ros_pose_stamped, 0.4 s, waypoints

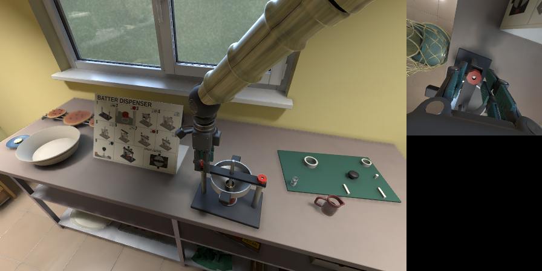R 554 177 187, 0 0 -100, 100 8 0, 41. Base. Camera 131 29 663, 73 26 -63, 34 -94 0
pose: {position: {x: 0.5545, y: 0.1768, z: 0.1866}, orientation: {x: 0.677, y: 0.736, z: 0.002, w: 0.000}}
gripper: {position: 0.0414}
base: {forward: 0.0000, left: 0.0000, turn_left: 0.000}

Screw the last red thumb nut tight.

pose: {position: {x: 0.5539, y: 0.1778, z: 0.1867}, orientation: {x: 0.264, y: 0.964, z: 0.002, w: 0.001}}
